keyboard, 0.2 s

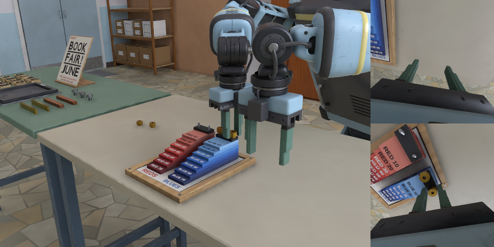R 106 343 887, 0 100 1, 85 0 52, 26. L 146 298 652, -1 100 0, 68 1 -73, 66. Base. Camera 434, -2 33 94, 100 5 0

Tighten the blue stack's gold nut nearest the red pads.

R> r3 q6 z7
